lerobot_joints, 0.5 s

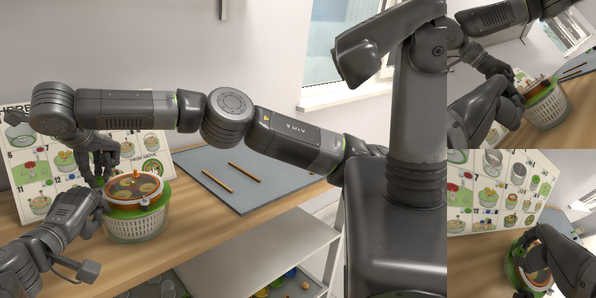R joints 120 -11 -112 30 88 -110 110, 642 -64 131, 0 0 -100, 19 -98 0, 15, tips 16 31 124, 24 61 125, 5 61 125, -10 43 56, -22 42 51. L joints 103 38 -102 85 14 33 75, 578 -7 96, 15 -76 -64, -12 63 -77, 0, tips 21 -44 80, 17 -50 125, 6 -44 74, -10 -40 66, -22 -39 60. Torso joints 176. Base. Camera 182 385 467, 30 -86 -40, -94 -34 2
{"right_j1.pos": 120.5, "right_j2.pos": -11.1, "right_j3.pos": -112.0, "right_j4.pos": 30.4, "right_j5.pos": 87.6, "right_j6.pos": -110.4, "right_j7.pos": 110.0, "right_grip.pos": 15, "right_thumb_x.pos": 16.1, "right_thumb_y.pos": 31.1, "right_thumb_z.pos": 124.0, "right_index_x.pos": 24.1, "right_index_y.pos": 60.9, "right_index_z.pos": 125.4, "right_middle_x.pos": 5.4, "right_middle_y.pos": 60.7, "right_middle_z.pos": 124.8, "right_ring_x.pos": -9.8, "right_ring_y.pos": 43.1, "right_ring_z.pos": 55.7, "right_little_x.pos": -21.9, "right_little_y.pos": 41.7, "right_little_z.pos": 50.8, "left_j1.pos": 102.7, "left_j2.pos": 37.9, "left_j3.pos": -102.2, "left_j4.pos": 84.8, "left_j5.pos": 13.8, "left_j6.pos": 33.4, "left_j7.pos": 75.1, "left_grip.pos": 0, "left_thumb_x.pos": 20.8, "left_thumb_y.pos": -44.0, "left_thumb_z.pos": 80.3, "left_index_x.pos": 16.8, "left_index_y.pos": -50.1, "left_index_z.pos": 125.1, "left_middle_x.pos": 6.3, "left_middle_y.pos": -43.7, "left_middle_z.pos": 74.3, "left_ring_x.pos": -10.1, "left_ring_y.pos": -39.9, "left_ring_z.pos": 66.4, "left_little_x.pos": -22.4, "left_little_y.pos": -39.0, "left_little_z.pos": 59.6, "t1.pos": 176.0, "forward.pos": 0.0, "left.pos": 0.0, "turn_left.pos": 0.0}

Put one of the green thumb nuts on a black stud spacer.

{"right_j1.pos": 121.5, "right_j2.pos": -1.7, "right_j3.pos": -104.2, "right_j4.pos": 48.6, "right_j5.pos": 80.4, "right_j6.pos": -105.8, "right_j7.pos": 106.1, "right_grip.pos": 21, "right_thumb_x.pos": 15.9, "right_thumb_y.pos": 28.0, "right_thumb_z.pos": 124.2, "right_index_x.pos": 23.6, "right_index_y.pos": 63.9, "right_index_z.pos": 125.6, "right_middle_x.pos": 5.3, "right_middle_y.pos": 63.8, "right_middle_z.pos": 125.0, "right_ring_x.pos": -9.9, "right_ring_y.pos": 42.4, "right_ring_z.pos": 55.9, "right_little_x.pos": -21.3, "right_little_y.pos": 41.0, "right_little_z.pos": 51.1, "left_j1.pos": 102.6, "left_j2.pos": 37.7, "left_j3.pos": -102.3, "left_j4.pos": 84.7, "left_j5.pos": 13.7, "left_j6.pos": 33.3, "left_j7.pos": 75.1, "left_grip.pos": 0, "left_thumb_x.pos": 20.7, "left_thumb_y.pos": -44.1, "left_thumb_z.pos": 80.3, "left_index_x.pos": 15.9, "left_index_y.pos": -51.2, "left_index_z.pos": 124.8, "left_middle_x.pos": 6.2, "left_middle_y.pos": -43.5, "left_middle_z.pos": 74.4, "left_ring_x.pos": -9.9, "left_ring_y.pos": -40.6, "left_ring_z.pos": 66.8, "left_little_x.pos": -22.3, "left_little_y.pos": -39.0, "left_little_z.pos": 59.5, "t1.pos": 175.0, "forward.pos": 0.1, "left.pos": 0.1, "turn_left.pos": 0.0}
